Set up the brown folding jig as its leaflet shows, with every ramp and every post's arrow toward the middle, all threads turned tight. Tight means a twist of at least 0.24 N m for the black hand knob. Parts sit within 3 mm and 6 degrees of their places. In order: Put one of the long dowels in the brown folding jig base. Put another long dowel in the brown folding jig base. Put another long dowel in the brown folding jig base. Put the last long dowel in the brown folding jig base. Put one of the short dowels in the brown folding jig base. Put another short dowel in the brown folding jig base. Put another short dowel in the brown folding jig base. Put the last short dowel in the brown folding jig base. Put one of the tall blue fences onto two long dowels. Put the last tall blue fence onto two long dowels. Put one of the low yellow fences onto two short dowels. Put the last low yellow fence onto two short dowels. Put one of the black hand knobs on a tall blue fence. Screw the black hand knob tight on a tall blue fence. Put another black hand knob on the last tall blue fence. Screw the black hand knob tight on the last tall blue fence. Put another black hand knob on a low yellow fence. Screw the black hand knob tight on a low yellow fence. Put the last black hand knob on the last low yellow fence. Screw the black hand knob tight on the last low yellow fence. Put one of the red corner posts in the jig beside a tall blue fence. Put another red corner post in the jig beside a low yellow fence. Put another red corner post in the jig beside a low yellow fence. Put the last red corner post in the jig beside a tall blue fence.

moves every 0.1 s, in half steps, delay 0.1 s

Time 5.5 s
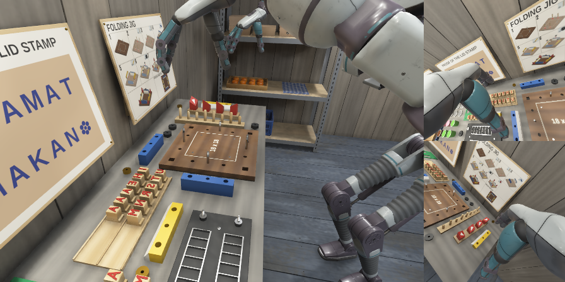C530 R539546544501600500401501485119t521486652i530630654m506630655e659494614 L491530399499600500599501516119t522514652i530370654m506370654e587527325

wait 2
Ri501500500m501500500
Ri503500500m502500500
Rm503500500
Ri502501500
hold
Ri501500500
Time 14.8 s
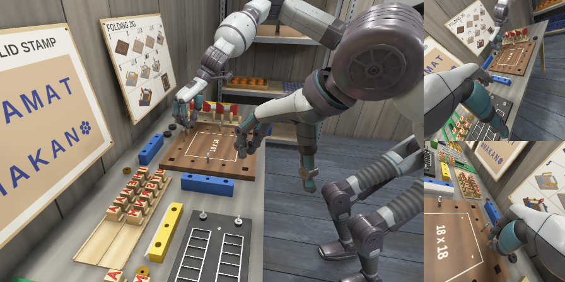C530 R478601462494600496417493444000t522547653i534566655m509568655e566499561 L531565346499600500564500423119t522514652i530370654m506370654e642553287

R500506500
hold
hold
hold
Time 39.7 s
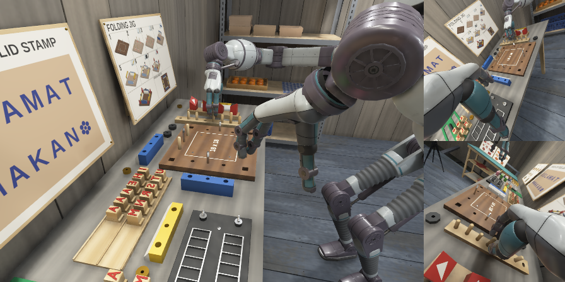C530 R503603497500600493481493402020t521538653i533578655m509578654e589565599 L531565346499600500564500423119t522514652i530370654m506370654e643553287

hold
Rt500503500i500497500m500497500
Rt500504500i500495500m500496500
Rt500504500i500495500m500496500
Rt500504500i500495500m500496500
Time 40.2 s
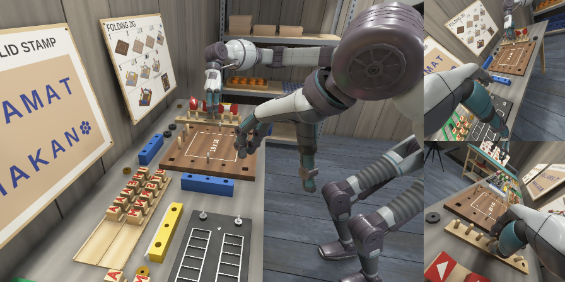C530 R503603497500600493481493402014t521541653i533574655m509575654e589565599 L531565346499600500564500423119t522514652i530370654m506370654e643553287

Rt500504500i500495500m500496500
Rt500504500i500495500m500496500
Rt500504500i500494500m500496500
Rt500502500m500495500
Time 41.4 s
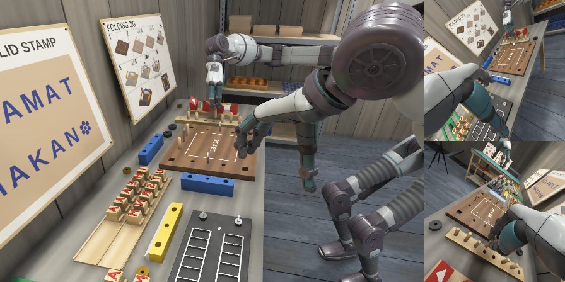C530 R506593493500600493487493401001t522547653i533567655m509569654e587563598 L531565346499600500564500423119t522514652i530370654m506370654e643553287

R554486420500462500500
R556496418500458498500
R556500418500454498500e448512444
R556500418500452498500e446512438
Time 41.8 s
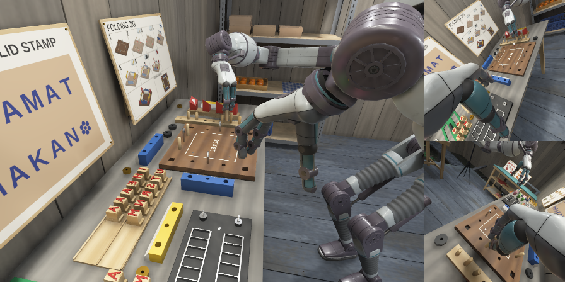C530 R517590476502600493517493402001t522547653i533567655m509569654e578564590 L531565346499600500564500423119t522514652i530370654m506370654e642553287

R554502418500456500500e448512436
R554506420500460500500e452514436
R548512430500468500500e460514442
R538520444500476498500e472516454
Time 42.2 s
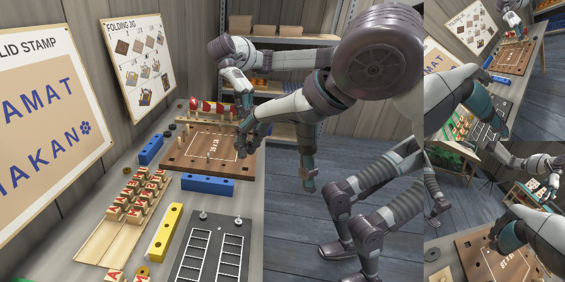C530 R529591458503600494547493412001t522547653i533567655m509569654e567566576 L531565346499600500564500423119t522514652i530370654m506370654e642553287

R526524462500484498500
R514526480
R506520494500498500500
R502510498
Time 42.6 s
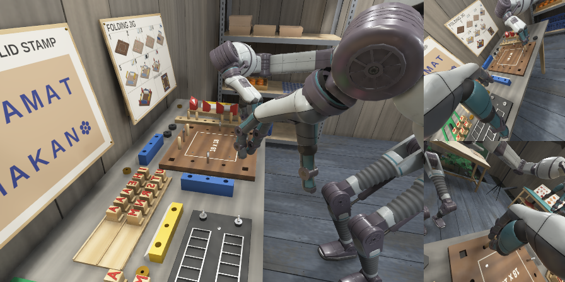C530 R534596451505600495555493417001t522547653i533567655m509569654e563570569 L531565346499600500564500423119t522514652i530370654m506370654e642553287

R500502500
hold
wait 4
R500502498
R500506498
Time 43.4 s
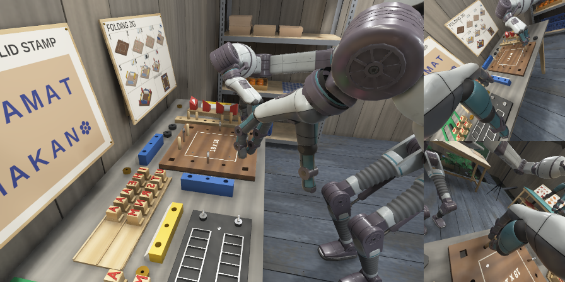C530 R534597451504600495556493417001t522547653i533567655m509569654e563570569 L531565346499600500564500423119t522514652i530370654m506370654e643553287

R500508498
R500510500
R500510500
R500510500
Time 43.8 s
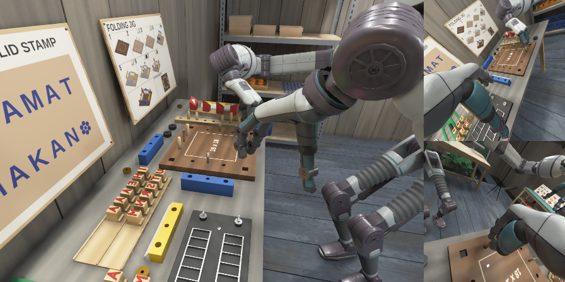C530 R534598451504600495556493417001t522547653i533567655m509569654e563571569 L531565346499600500564500423119t522514652i530370654m506370654e643553287

R500508500
R500508500
R500510500
R500510500
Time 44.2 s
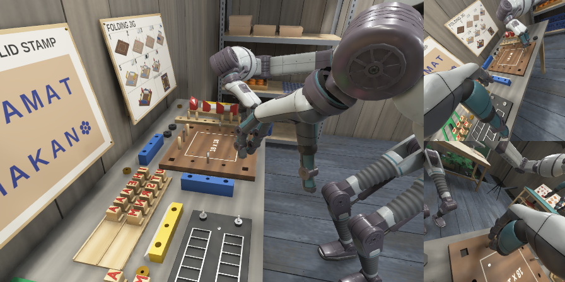C530 R534600451504600495556493417001t522547653i533567655m509569654e563572569 L531565346499600500564500423119t522514652i530370654m506370654e643553287

R500508500
R500508500
R500508500
hold
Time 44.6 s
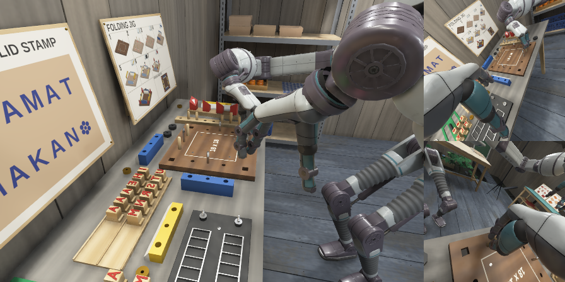C530 R534602451504600495556493417001t522547653i533567655m509569654e564573569 L531565346499600500564500423119t522514652i530370654m506370654e643553287

hold
Rt500503499i500498499
Rt500501500i500499500m500499500
Rt500499500i500501500m500501500
hold
Rt500499500i500501500m500501500
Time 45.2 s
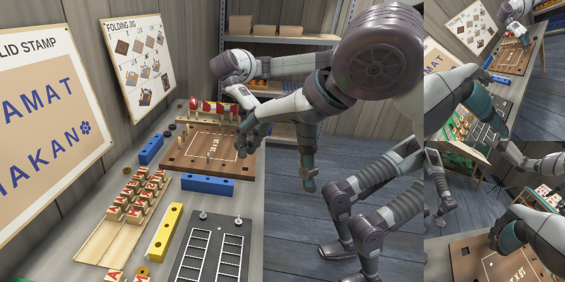C530 R534603451504600495556493417002t522546653i534567655m509569654e564573569 L531565346499600500564500423119t522514652i530370654m506370654e643553287

Rt500499500i500502500m500502500
Rt500497500i500504500m500504500
Rt500493500i500511500m500508500
Ri500509500m500506500
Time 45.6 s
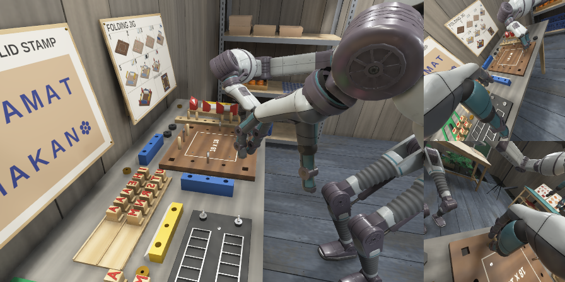C530 R534603451504600495556493417007t521544653i534570655m509572654e564573569 L531565346499600500564500423119t522514652i530370654m506370654e643553287

Rt500497500i500505500
R500496500t500499500
R500480500
R498460504500502500500e496478504
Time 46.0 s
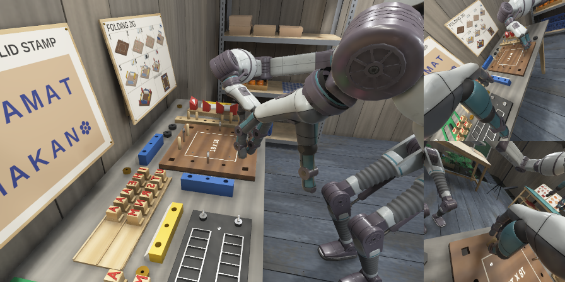C530 R534603451504600495556493417019t521538653i534578655m509578654e564573569 L531565346499600500564500423119t522514652i530370654m506370654e643553287

R492450528500516500500e512470530
R484454554500532500500e534470560
R480470576500550500500e558474586
R478486586498562500500e577476600
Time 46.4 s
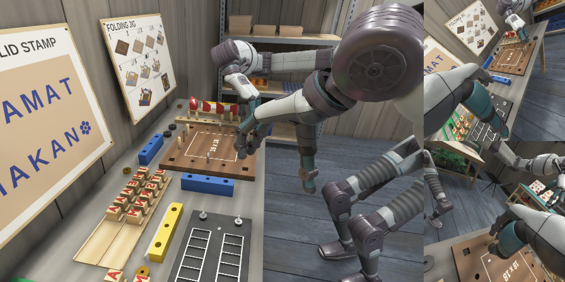C530 R532593456504600495545494411019t521538653i534578655m509578654e567568575 L531565345499600500564500423119t522514652i530370654m506370654e643553287

R476494584498568500500e585474598
R476496580498568500500
R478500580500566500500
R478504580500562500500
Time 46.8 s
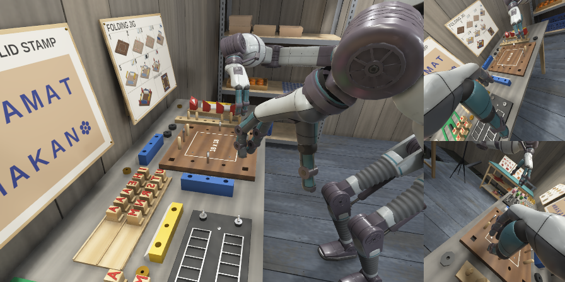C530 R527591475501600493497493400019t521538653i534578655m509578654e584562596 L531565346499600500564500423119t522514652i530370654m506370654e643553287

R480508570500550502500
R484512556500536502500
R490516536500522500500
R494518520500510500500
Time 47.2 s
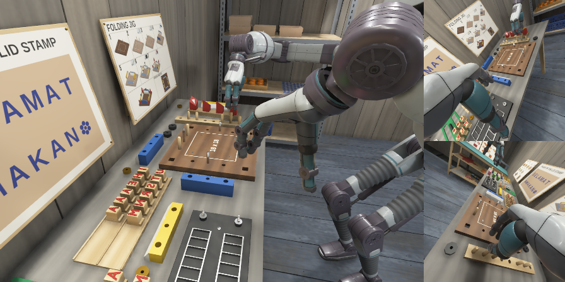C530 R523592490498600494460494409019t521538653i534578655m509578654e599558607 L532565346499600500564500423119t522514652i530370654m506370654e643553287

R496512508
hold
R500502500
hold
hold
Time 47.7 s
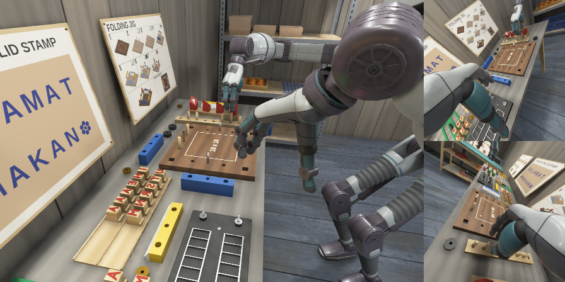C530 R522595493498600494456494410019t521538653i534578655m509578654e601558608 L531565346499600500564500423119t522514652i530370654m506370654e643553287

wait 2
R500518500
R502536500e508500506
R502536500
R500524500500500502500
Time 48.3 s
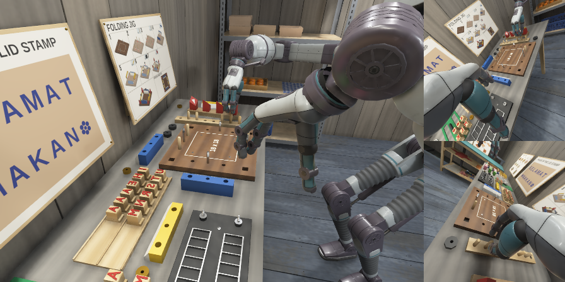C530 R522599493498600494456494410019t521538653i534578655m509578654e602559609 L531565346499600500564500423119t522514652i530370654m506370654e643553287

R500514500
hold
hold
Rt500501500i500498500m500499500
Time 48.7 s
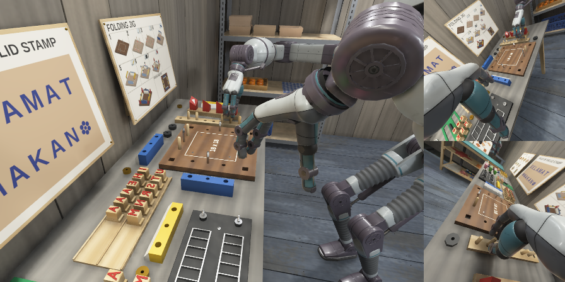C530 R522602493497600494456493410019t521538653i534578655m509578654e602559609 L531565346499600500564500423119t522514652i530370654m506370654e642553287

Rt500504500i500495500m500495500
Ri500495500
Rt500504500i500495500m500495500
Rt500504500i500495500m500495500
Rt500504500i500495500m500495500
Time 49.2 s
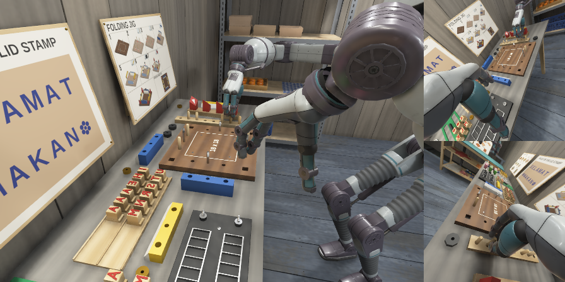C530 R522602493497600494456493410010t521542653i534573655m509573654e602559609 L531565346499600500564500423119t522514652i530370654m506370654e642553287

Rt500504500i500494500m500495500
Rt500499500i500495500m500495500
Rt500502499i499499499m500499499
Rt501506498i499499499m499499499
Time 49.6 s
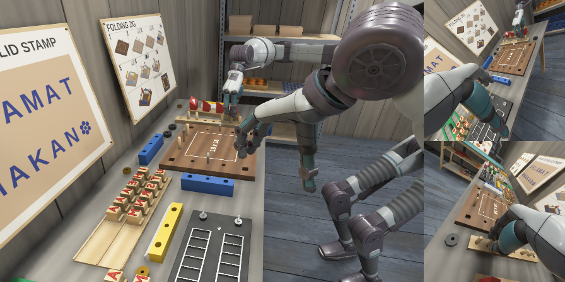C530 R522602493497600494456493410002t521544653i534567655m509567655e602559609 L531565346499600500564500423119t522514652i530370654m506370654e642553287

R500498500t501507498m500500499
R500482500i499497499m500499499
R500460498t500505499m500498499
R500436492500502500500
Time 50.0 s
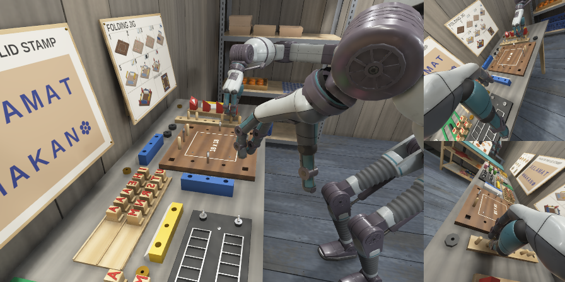C530 R522601493497600494456493410001t522546653i534568655m509568654e602559609 L531565346499600500564500423119t522514652i530370654m506370654e642553287

R502422482500504500500
R506420460500506500500
R510430436500508500500
R512454412500510500500e434494454
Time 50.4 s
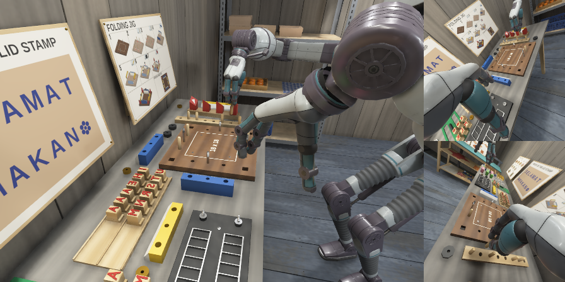C530 R523585488497600494454493412001t521547653i533568655m509567654e597556606 L531565346499600500564500423119t522514652i530370654m506370654e642553287

R513478400500510500500e428496446
R515494394500510500500e424504436
R515500394500510500500e424508430
R515500396500510500500e426506424
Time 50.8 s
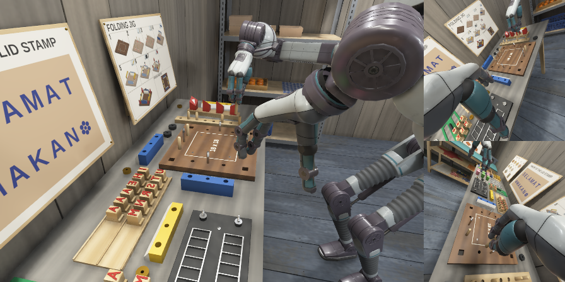C530 R525579467496600495447494416001t521547653i533568655m509567654e582556595 L531565346500600500564500423119t522514652i530370654m506370654e642553287

R515500394500510500500e428504420
R515504394498510502500e434506418
R515510396498510502500e438508414
R512528406500510502500e446516416
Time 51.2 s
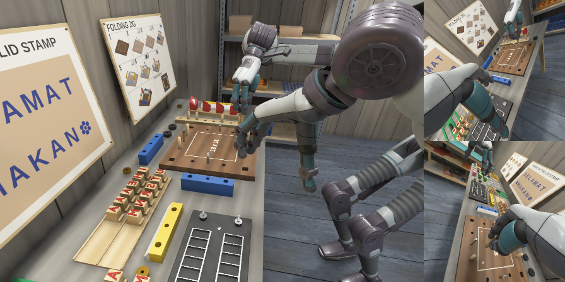C530 R528579444496600495440494420001t521547653i533568655m509567654e566557577 L531565346499600500564500423119t522514652i530370654m506370654e642553287

R510548418500508502500e460526428
R508560444498506500500e480534456
R504562472500504500500
R502552492
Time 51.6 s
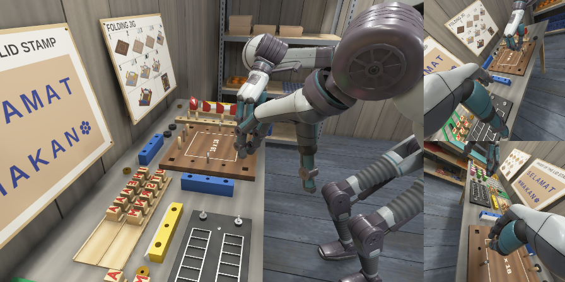C530 R530588426496600495435494424001t521547653i533568655m509567654e557562562 L531565345499600500564500423119t522514652i530370654m506370654e642553287

R500536498498502502500
R500518500
hold
hold
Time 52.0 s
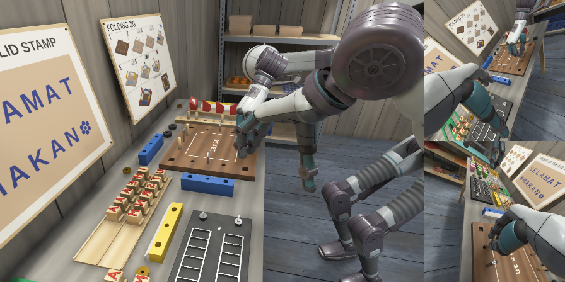C530 R530596425495600495434493425001t521547653i533568655m509567654e557567561 L531565346499600500564500423119t522514652i530370654m506370654e642553287

hold
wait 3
R500502500
R502506502
R502510502
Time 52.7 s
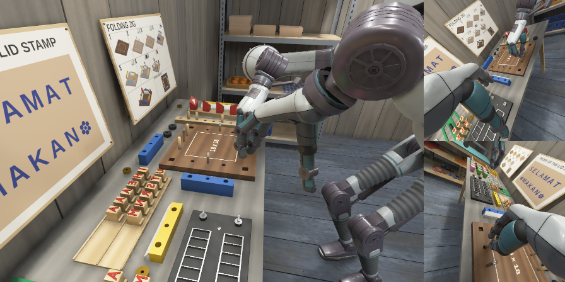C530 R530597425495600495434493425001t521547653i533568655m509567654e557567561 L531565346499600500564500423119t522514652i530370654m506370654e643553287

R500510500
R500510500
R500510500
R500510500
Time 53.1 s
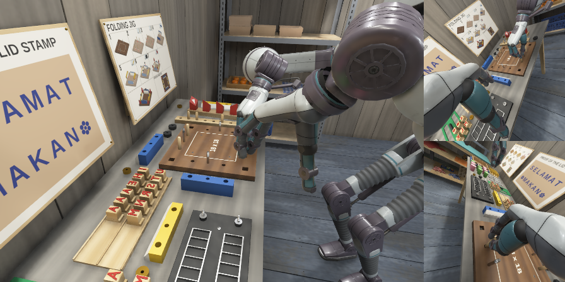C530 R530599426495600495434493425001t521547653i533568655m509567654e558568561 L531565346499600500564500423119t522514652i530370654m506370654e643553287

R500510500
R500510500
R500510500
R500510500
